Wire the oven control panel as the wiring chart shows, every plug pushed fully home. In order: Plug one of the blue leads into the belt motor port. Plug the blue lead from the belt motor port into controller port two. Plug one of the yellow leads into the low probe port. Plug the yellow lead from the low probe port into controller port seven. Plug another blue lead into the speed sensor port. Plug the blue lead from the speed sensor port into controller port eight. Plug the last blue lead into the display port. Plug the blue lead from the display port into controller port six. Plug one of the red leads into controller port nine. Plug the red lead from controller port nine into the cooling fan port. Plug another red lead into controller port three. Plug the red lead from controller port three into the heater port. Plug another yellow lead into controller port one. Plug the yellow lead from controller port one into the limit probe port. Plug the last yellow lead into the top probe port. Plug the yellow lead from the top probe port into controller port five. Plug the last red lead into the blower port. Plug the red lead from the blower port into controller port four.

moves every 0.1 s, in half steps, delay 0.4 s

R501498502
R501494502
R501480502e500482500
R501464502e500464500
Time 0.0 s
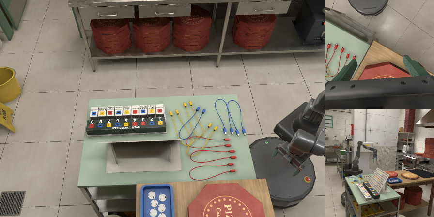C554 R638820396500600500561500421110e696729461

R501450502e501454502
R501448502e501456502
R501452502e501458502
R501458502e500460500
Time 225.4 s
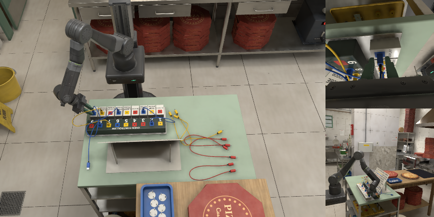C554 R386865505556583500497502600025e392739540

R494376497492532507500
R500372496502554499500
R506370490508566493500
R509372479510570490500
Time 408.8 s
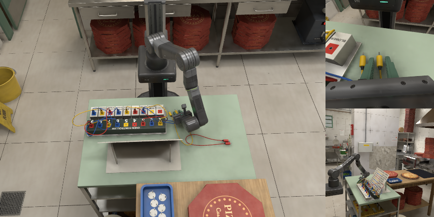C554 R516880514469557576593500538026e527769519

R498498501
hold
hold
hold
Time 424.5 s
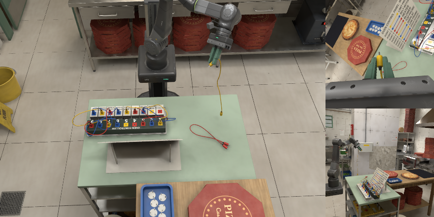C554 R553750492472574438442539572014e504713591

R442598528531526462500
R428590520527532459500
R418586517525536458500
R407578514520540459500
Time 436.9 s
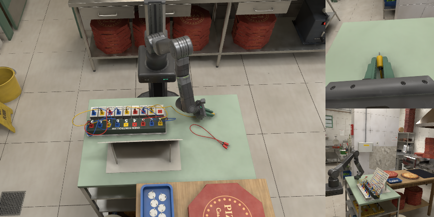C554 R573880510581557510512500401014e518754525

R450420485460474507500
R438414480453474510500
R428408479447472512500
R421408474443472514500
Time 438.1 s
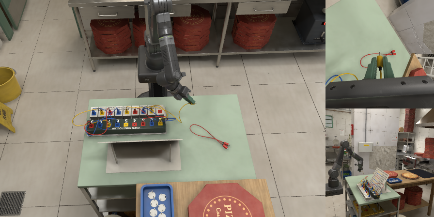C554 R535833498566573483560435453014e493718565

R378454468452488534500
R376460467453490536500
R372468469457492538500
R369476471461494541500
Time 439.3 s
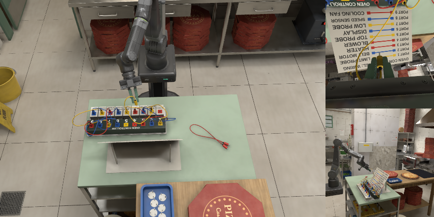C554 R456811480521567429597492522014e478712588

R492606514517496502500
R502596515519500496500
R505584513517500493500
R506572510515500494500
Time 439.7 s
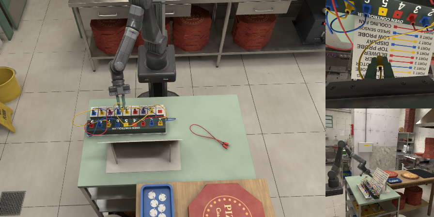C554 R439830481512572431596511528014e469716574

R504560507511500496500
R503548505509500495500
R503528505505500497500
hold
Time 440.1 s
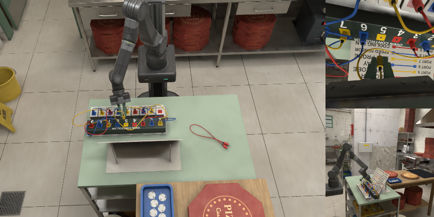C554 R439850483515579441595504530014e461722560

R502498503
hold
hold
hold
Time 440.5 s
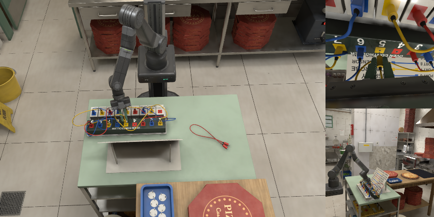C554 R439858484517582445595500530014e458728552

hold
R504498502
hold
hold
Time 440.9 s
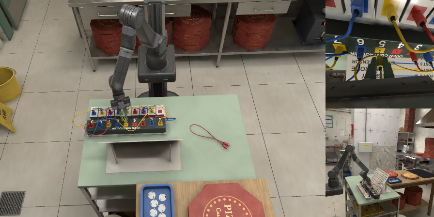C554 R439858484517582445595500530014e458728552

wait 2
R502500499
R504502495
R505504493
R504506495
R502506499
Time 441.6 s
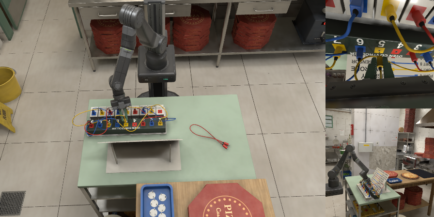C554 R440858484517582445595500530014e458727552

R501506502
R501506502
R501508502
R501510502
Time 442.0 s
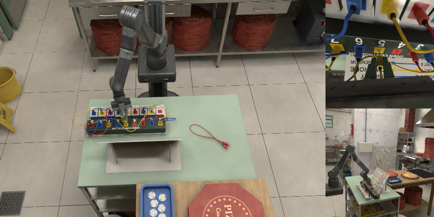C554 R440860483517582445595500530014e458728551

R501510502
R501512502
R503514501
R503514501
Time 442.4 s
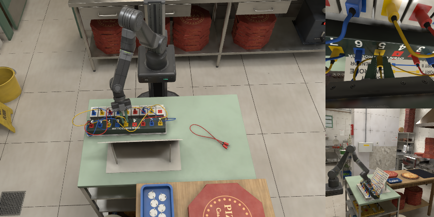C554 R440861483517582445595500530014e457729550

R501518502
R501520502
R503522501
R500500500500500500500
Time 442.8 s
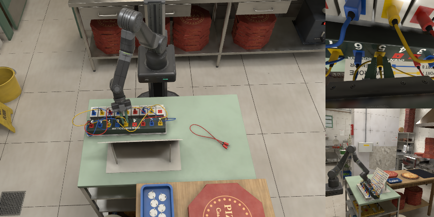C554 R440863483517582445595500530014e456730548

R503500501503500501500
hold
hold
R501500502
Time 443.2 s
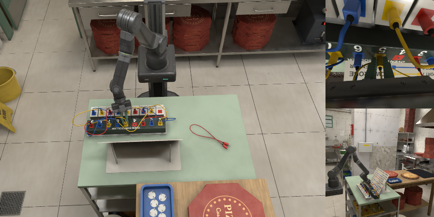C554 R440864483517581444595500530014e455731547

hold
R501500502500500500511
R501500502502500499500
hold
hold
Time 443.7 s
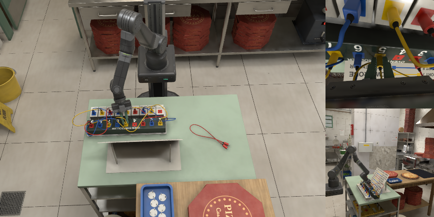C554 R440864483517582445595500530014e455731548

hold
R500482512
R496462521
R492440530
R491426533
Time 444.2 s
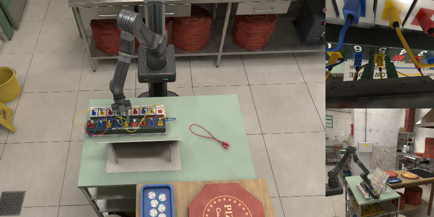C554 R440864483517582446595500530025e455731547

R493414532
R495406528
R496404521
R497406515
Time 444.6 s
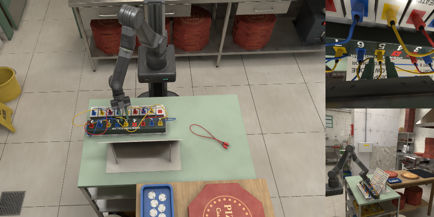C554 R439857486517582446595500530025e458727554

R499420510
R500436504
R501462502
hold
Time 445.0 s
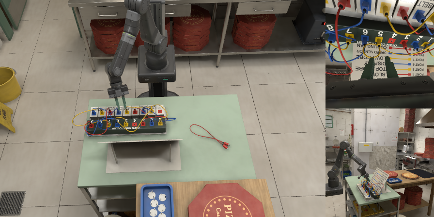C554 R437838492517582445595500530025e465717571

R502498499
hold
hold
hold
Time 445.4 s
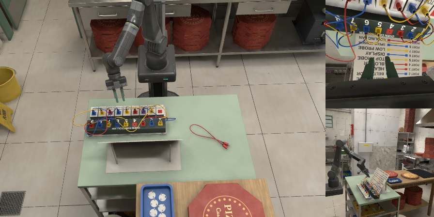C554 R437824493517582446595500530025e471714580

R500474500493500504500
R499446498488500507500
R505422497484498509500
R519416494482496508500
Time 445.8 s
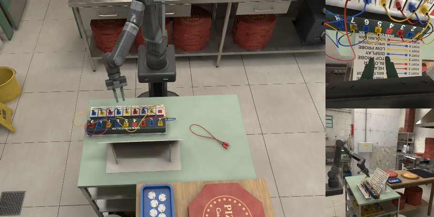C554 R437824493517582446595500530025e471714580

R551424485484492504500
R585444480488486500500
R611480474500480496500
R624516476508478491500
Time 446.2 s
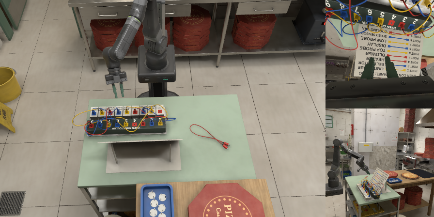C554 R437812492514578438595507530025e474712587

R629542476516476491500
R625554477519476494500
R622562479521476497500
R619566483524476502500
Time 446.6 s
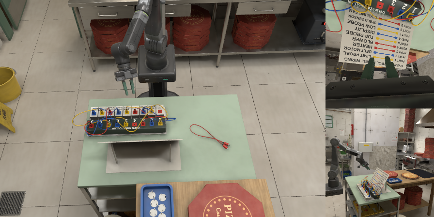C554 R457803487521575437591508541025e480710596

R616568485525474507500
R613570484525472511500
R608572485523472517500
R607574486522472522500
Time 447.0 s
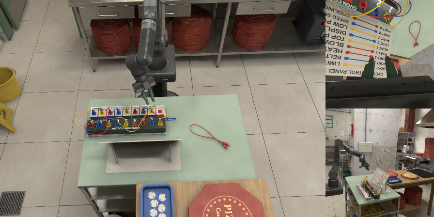C554 R483815482533582453583498556025e482712585

R605574487519472526500
R603574483516472528500
R599576483511474528500
R597576484508474530500
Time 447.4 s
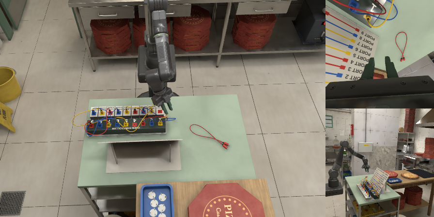C554 R510832477530593479569495573025e493719563

R592576485505476525500
R587578483504480519500
R576576484501486511500
R569570488503488505500
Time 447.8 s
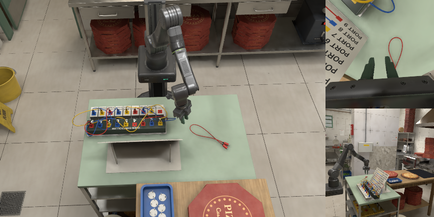C554 R529847474514599492555499583025e506728550

R557564491503492501500
R546560492503494501500
R532554496
R521548497501496502500
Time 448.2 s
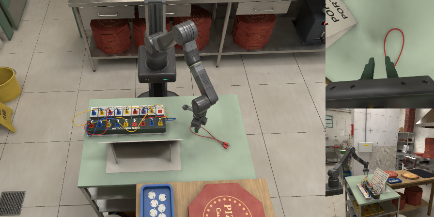C554 R549866469501600497542502591025e526745537

R513540499503498501500
R505530502
R501516502
hold
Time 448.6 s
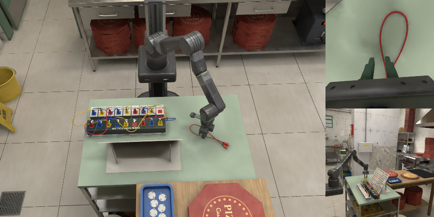C554 R556877468500600499539501592025e532754533

hold
hold
hold
R497498502
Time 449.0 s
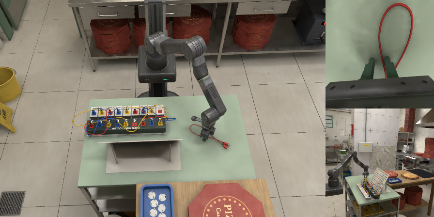C554 R558883468500600500539500592025e535759530

R494498501
hold
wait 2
R499498503500500500475
hold
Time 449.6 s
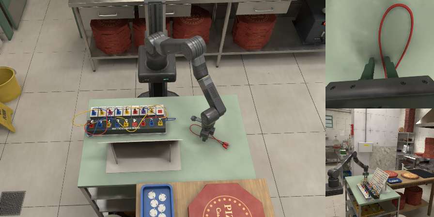C554 R557883468500600500539500592025e535759530

R498498501
hold
hold
hold
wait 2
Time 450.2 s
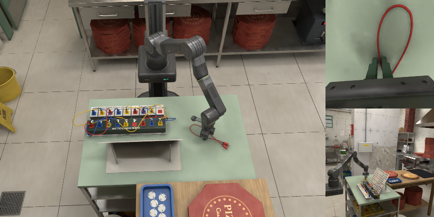C554 R558883468500600500539500592003e535759530

R491494505
R483490510
R477490513
R474492515
R468494516
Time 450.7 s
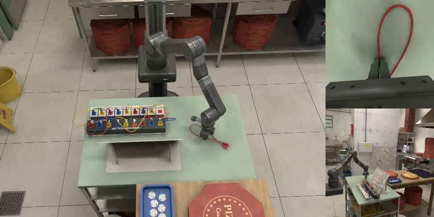C554 R557883468500600500539500592003e535759530

R466496517
R466496517
R467498519
R469500518
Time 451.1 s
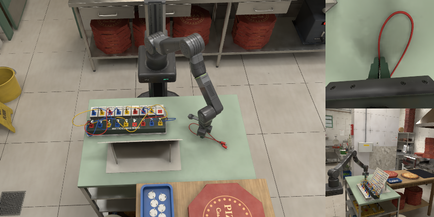C554 R553881470500600500539500592003e532756531

R472502516
R475504512
R479506512
R488504507
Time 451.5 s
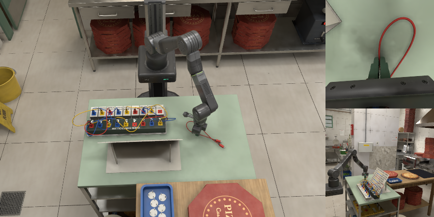C554 R546881474500600500539500592003e529752532

hold
hold
hold
R499498503500500500522
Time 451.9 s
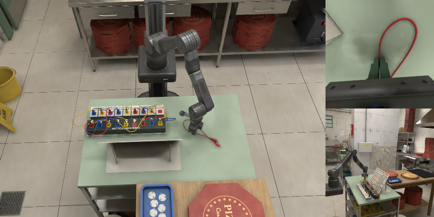C554 R541882476500600500539500592003e527751532

hold
hold
hold
hold
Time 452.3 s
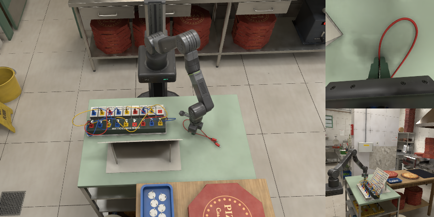C554 R541882476500600500539500592003e527751532

hold
R498484501497500499500
R499462498496500498500
R500438496493500495500
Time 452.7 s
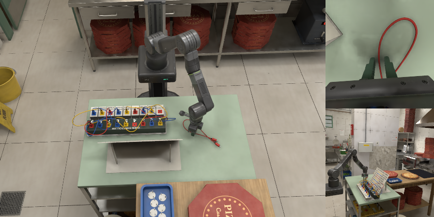C554 R541882476500600500539500592025e527751532

R501422493489500493500
R506412490493514488500
R512406484502538478500
R519406480509554472500
